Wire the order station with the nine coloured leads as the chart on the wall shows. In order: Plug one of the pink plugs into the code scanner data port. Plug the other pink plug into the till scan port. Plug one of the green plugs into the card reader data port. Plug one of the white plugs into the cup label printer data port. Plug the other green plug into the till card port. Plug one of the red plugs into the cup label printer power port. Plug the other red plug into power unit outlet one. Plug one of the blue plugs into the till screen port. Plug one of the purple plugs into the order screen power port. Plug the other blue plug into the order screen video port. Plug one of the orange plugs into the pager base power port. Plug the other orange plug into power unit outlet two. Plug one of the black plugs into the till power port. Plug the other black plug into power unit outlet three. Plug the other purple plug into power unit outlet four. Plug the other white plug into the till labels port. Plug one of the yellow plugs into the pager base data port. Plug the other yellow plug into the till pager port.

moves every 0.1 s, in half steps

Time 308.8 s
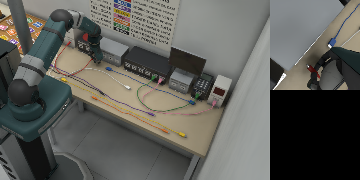C547 R456789577446580527568560458000t518536605i519556608m507546563e435674508

Rt503517491i504484489
Rt502513494i503487492m500500499
R500500500t502509496i502491494m500500498
R503500508502502499500t502508496i502492495m500500499
R507502512t501508496
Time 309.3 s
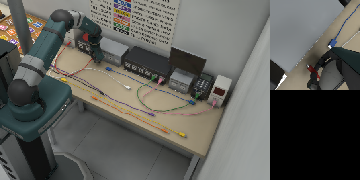C547 R456789578447580528568560458000t519536606i519556608m507546561e435675508

R507502514502502499500m500500501
R509502514
R509502514502500499500
R507500514
R506496511
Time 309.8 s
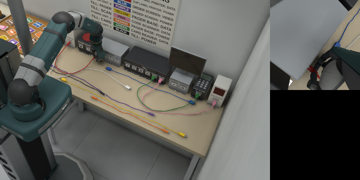C547 R458790582448580529568560458000t518536606i519557608m507546562e436678509

R503494509
R502498506
R499502504t501509496i501490494
R499504503t502511495i502489493
R501506502t502513493i502487492
